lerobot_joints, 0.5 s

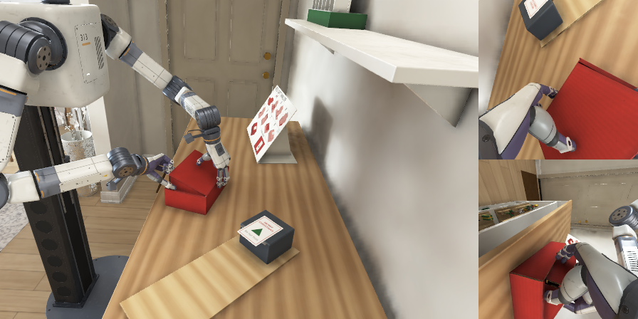R joints -18 26 -32 120 37 -33 -92, 360 -32 907, 76 16 -63, -17 98 4, 70, tips 15 5 125, 24 89 125, 7 89 126, -10 40 66, -21 39 59. L joints 48 15 -72 85 39 -86 28, 486 20 910, -32 35 -88, -76 47 46, 96, tips 16 10 123, 23 -106 124, 7 -106 126, -10 -40 66, -22 -39 60. Torso joints 856. Camera 574 -954 1485, 2 89 -46, 100 1 6
{"right_j1.pos": -18.0, "right_j2.pos": 26.0, "right_j3.pos": -32.2, "right_j4.pos": 119.8, "right_j5.pos": 36.7, "right_j6.pos": -33.0, "right_j7.pos": -91.8, "right_grip.pos": 72, "right_thumb_x.pos": 14.8, "right_thumb_y.pos": 4.8, "right_thumb_z.pos": 124.7, "right_index_x.pos": 24.1, "right_index_y.pos": 89.4, "right_index_z.pos": 125.1, "right_middle_x.pos": 6.5, "right_middle_y.pos": 89.4, "right_middle_z.pos": 125.5, "right_ring_x.pos": -9.8, "right_ring_y.pos": 40.1, "right_ring_z.pos": 66.0, "right_little_x.pos": -21.2, "right_little_y.pos": 39.0, "right_little_z.pos": 59.4, "left_j1.pos": 48.2, "left_j2.pos": 14.6, "left_j3.pos": -72.1, "left_j4.pos": 85.4, "left_j5.pos": 39.1, "left_j6.pos": -86.0, "left_j7.pos": 28.3, "left_grip.pos": 100, "left_thumb_x.pos": 15.7, "left_thumb_y.pos": 9.9, "left_thumb_z.pos": 122.8, "left_index_x.pos": 23.4, "left_index_y.pos": -106.3, "left_index_z.pos": 124.1, "left_middle_x.pos": 6.8, "left_middle_y.pos": -106.4, "left_middle_z.pos": 125.7, "left_ring_x.pos": -10.0, "left_ring_y.pos": -40.1, "left_ring_z.pos": 65.7, "left_little_x.pos": -21.6, "left_little_y.pos": -39.2, "left_little_z.pos": 59.5, "t1.pos": 856.1}

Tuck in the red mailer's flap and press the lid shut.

{"right_j1.pos": -23.9, "right_j2.pos": 29.8, "right_j3.pos": -28.6, "right_j4.pos": 125.9, "right_j5.pos": 37.0, "right_j6.pos": -33.3, "right_j7.pos": -90.0, "right_grip.pos": 75, "right_thumb_x.pos": 22.1, "right_thumb_y.pos": 2.8, "right_thumb_z.pos": 123.8, "right_index_x.pos": 23.9, "right_index_y.pos": 88.9, "right_index_z.pos": 124.9, "right_middle_x.pos": 6.1, "right_middle_y.pos": 88.6, "right_middle_z.pos": 126.0, "right_ring_x.pos": -9.9, "right_ring_y.pos": 40.3, "right_ring_z.pos": 65.9, "right_little_x.pos": -20.4, "right_little_y.pos": 39.0, "right_little_z.pos": 59.4, "left_j1.pos": 47.9, "left_j2.pos": 14.8, "left_j3.pos": -72.5, "left_j4.pos": 86.2, "left_j5.pos": 37.7, "left_j6.pos": -85.8, "left_j7.pos": 29.6, "left_grip.pos": 100, "left_thumb_x.pos": 19.1, "left_thumb_y.pos": 8.1, "left_thumb_z.pos": 123.4, "left_index_x.pos": 23.4, "left_index_y.pos": -106.3, "left_index_z.pos": 123.5, "left_middle_x.pos": 6.8, "left_middle_y.pos": -106.6, "left_middle_z.pos": 125.7, "left_ring_x.pos": -10.1, "left_ring_y.pos": -39.9, "left_ring_z.pos": 66.2, "left_little_x.pos": -21.4, "left_little_y.pos": -39.2, "left_little_z.pos": 59.6, "t1.pos": 855.9}
